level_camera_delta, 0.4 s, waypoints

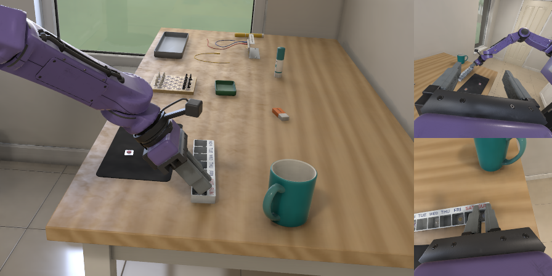R 16 463 734, 65 76 1, 1 0 -100, 14. L -216 198 1159, 34 7 -94, -94 2 -34, 94. Camera 499, 2 45 89, 100 -6 0

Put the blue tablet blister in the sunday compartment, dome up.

R494463499500500500521 L500500500
